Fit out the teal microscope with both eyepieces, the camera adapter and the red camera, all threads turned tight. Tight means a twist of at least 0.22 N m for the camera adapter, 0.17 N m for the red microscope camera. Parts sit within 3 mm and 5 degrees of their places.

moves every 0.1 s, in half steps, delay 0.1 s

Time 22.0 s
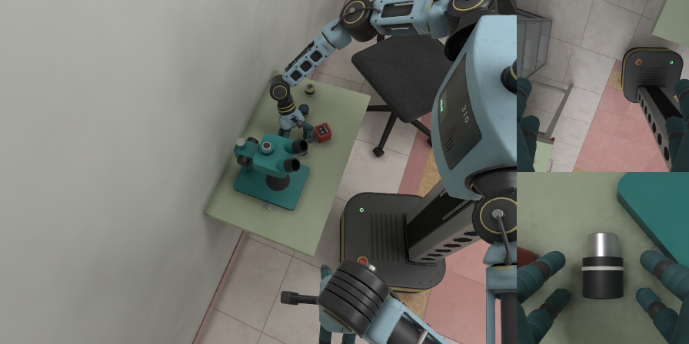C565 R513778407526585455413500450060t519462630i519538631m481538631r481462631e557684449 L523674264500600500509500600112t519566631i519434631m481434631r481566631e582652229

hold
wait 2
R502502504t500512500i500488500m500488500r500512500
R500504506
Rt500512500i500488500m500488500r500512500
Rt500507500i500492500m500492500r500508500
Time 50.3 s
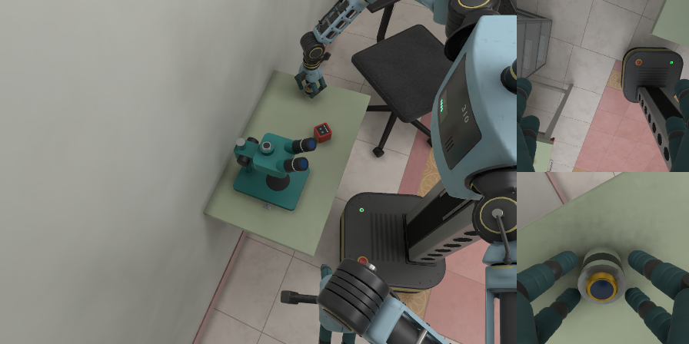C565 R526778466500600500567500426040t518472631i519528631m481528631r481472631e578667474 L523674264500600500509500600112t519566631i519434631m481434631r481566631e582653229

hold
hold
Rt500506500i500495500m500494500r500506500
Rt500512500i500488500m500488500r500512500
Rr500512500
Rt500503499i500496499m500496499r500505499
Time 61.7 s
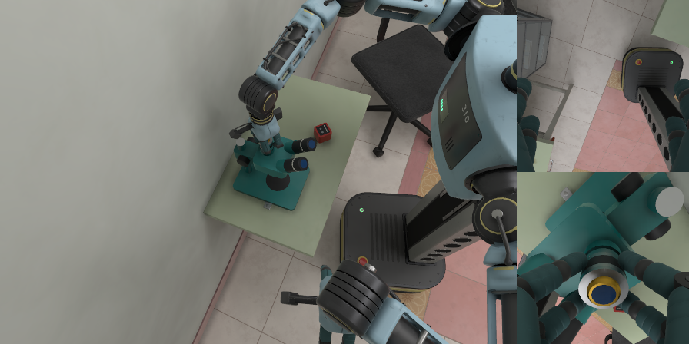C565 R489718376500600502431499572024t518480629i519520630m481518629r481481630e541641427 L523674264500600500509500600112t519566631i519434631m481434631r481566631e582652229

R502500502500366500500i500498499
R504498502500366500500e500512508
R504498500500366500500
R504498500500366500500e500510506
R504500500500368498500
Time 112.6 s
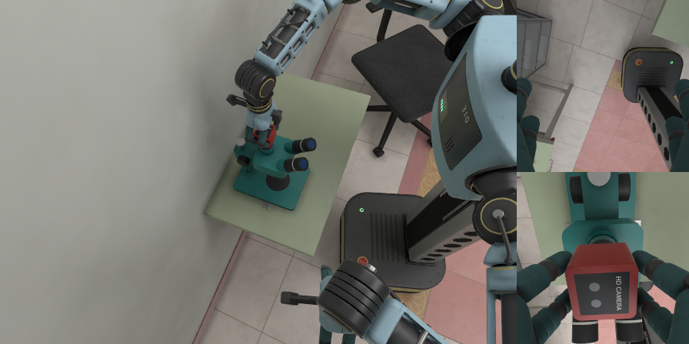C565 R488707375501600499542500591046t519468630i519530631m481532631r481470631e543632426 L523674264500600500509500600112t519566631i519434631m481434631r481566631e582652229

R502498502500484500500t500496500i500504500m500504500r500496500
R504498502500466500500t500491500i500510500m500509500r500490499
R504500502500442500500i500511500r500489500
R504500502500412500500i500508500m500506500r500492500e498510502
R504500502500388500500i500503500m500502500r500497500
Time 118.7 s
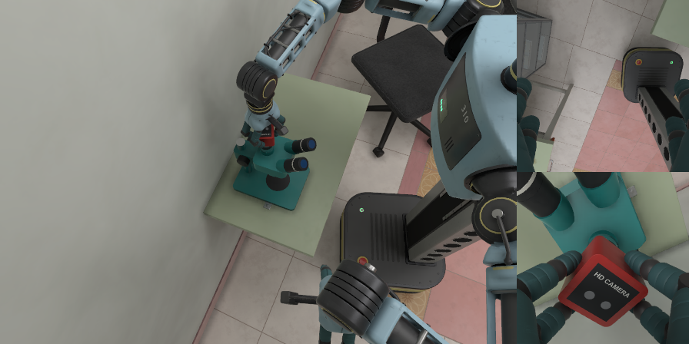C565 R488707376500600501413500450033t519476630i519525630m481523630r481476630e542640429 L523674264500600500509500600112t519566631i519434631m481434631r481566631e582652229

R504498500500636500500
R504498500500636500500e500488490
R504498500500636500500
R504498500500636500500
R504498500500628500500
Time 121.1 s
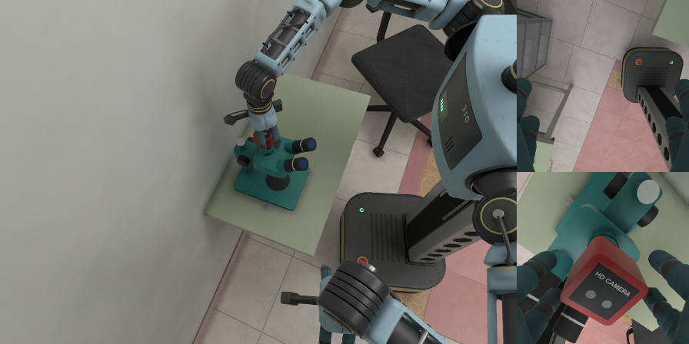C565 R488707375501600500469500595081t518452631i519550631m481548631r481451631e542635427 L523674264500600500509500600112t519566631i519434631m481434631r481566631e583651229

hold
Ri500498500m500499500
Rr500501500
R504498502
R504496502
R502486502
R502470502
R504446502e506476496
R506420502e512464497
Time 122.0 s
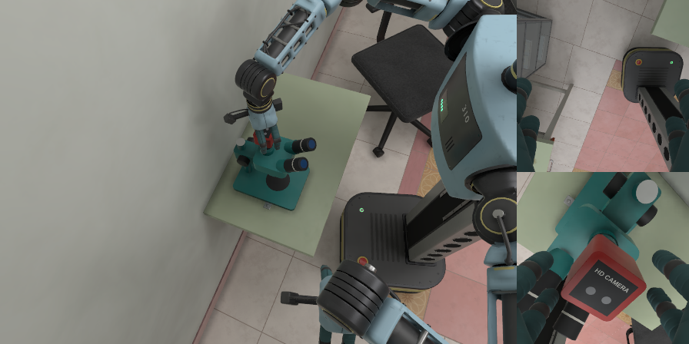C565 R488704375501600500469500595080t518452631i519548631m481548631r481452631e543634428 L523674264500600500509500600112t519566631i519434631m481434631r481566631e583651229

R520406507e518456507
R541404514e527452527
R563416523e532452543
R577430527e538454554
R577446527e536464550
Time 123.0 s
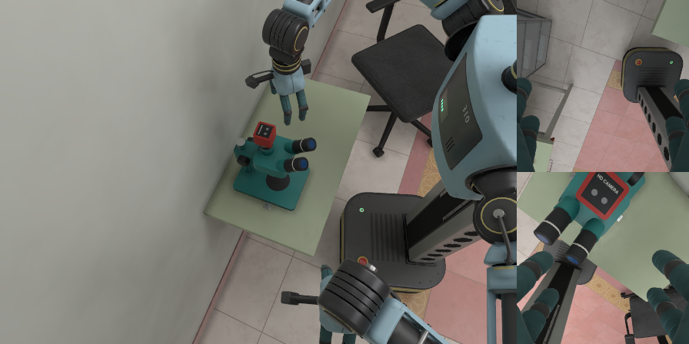C565 R505680381500600500469500595080t518452631i519548631m481548631r481452631e553620440 L523674264500600500509500600112t519566631i519434631m481434631r481566631e582652229

hold
hold
hold
hold
hold
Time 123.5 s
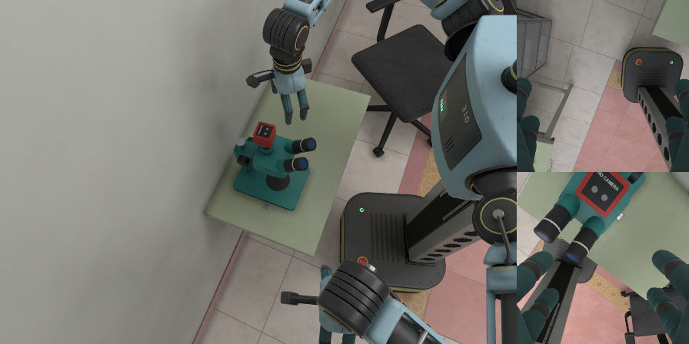C565 R505680381501600500469500595080t518452631i519548631m481548631r481452631e553620440 L523674264500600500509500600112t519566631i519434631m481434631r481566631e582652229

hold
hold
hold
hold
hold
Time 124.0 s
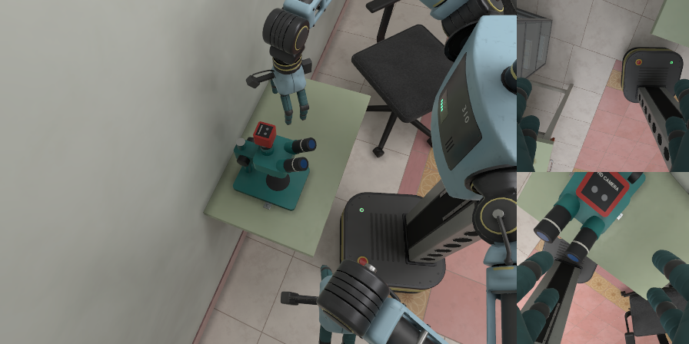C565 R505680381501600500469500595080t518452631i519548631m481548631r481452631e553620440 L523674264500600500509500600112t519566631i519434631m481434631r481566631e582652229

done
